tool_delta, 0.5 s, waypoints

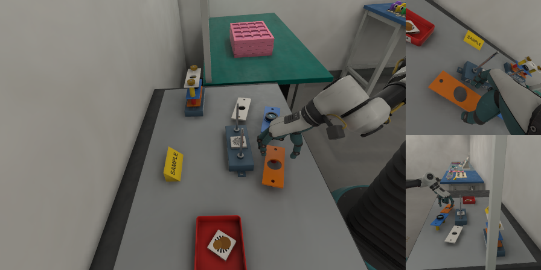R 187 472 426, 0 100 0, -96 0 28, 65, tips 15 7 125, 24 86 125, 7 87 125, -10 40 66, -21 39 59. Base. Camera 538, -5 67 74, 100 7 0

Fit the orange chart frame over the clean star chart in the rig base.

R532505508501500502501t500500500i500501500m500500500r500500499l501500500 B500500500
